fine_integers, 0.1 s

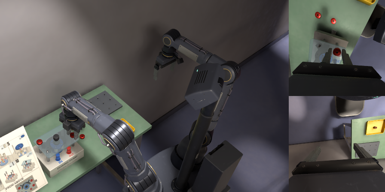R 396 -243 256, 0 0 -100, 0 100 0, 110. L 417 303 144, 0 0 -100, -97 -25 0, 32. Base. Camera -464 889 1479, 46 -54 -71, -67 -73 12
39610,-24292,25636,-26,-31396,17,11000,41675,30336,14425,24780,-19288,11,3235,0,0,0

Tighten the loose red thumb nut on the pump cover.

39617,-24312,25629,-26,-31398,23,11000,41687,30302,14358,28763,-12594,3,3235,-2,-11,-3
